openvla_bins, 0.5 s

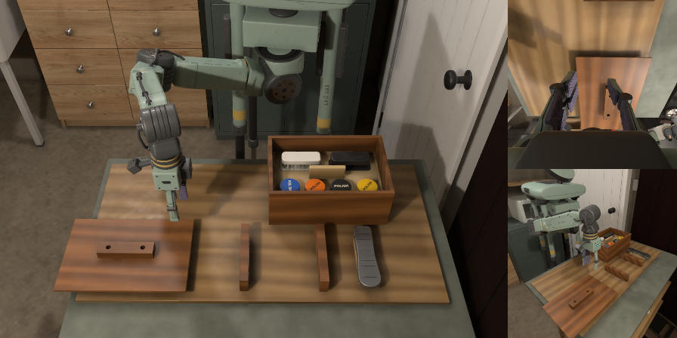R -176 79 1228, 2 68 73, -1 73 -68, 52. Base. Camera 1097, -1 -69 -72

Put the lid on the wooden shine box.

49 169 122 128 128 128 110 128 128 128
